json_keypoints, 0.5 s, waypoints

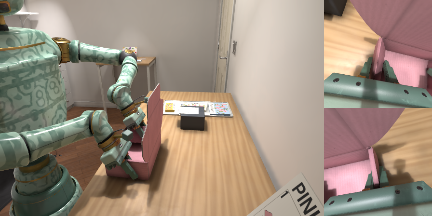R 552 -86 21, 53 5 -85, 10 -100 0, 10. L 526 112 33, 53 -2 -85, 9 -99 8, 32. Base. Camera 790 -547 474, -26 88 -40, 96 28 -3
{"right": {"points": [488.5, -92.4, 123.0, 550.5, -71.4, 21.4, 553.4, -100.8, 21.3]}, "left": {"points": [462.5, 114.1, 135.5, 528.0, 86.1, 35.4, 523.2, 138.1, 31.5]}, "base": [0.0, 0.0, 0.000]}

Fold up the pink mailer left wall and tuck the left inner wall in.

{"right": {"points": [485.4, -92.9, 113.1, 549.4, -71.8, 12.8, 552.2, -100.3, 12.7]}, "left": {"points": [462.7, 114.3, 123.7, 529.6, 101.3, 23.4, 526.6, 135.3, 22.8]}}
